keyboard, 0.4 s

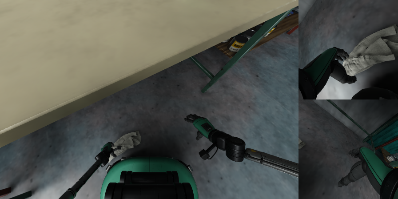R 240 578 88, -3 100 4, -38 -5 92, 96, tips 15 -12 123, 21 106 124, 4 106 126, -13 107 122, -27 101 104. L -280 878 -37, 15 94 -29, 49 -33 -80, 73, tips 15 -3 124, 21 -91 126, 4 -91 126, -13 -91 122, -27 -89 109. Base. Head 0 34. Camera 961, 0 91 42, 100 0 0

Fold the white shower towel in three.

L> f12 w1 x2 thumb 0 1 -1
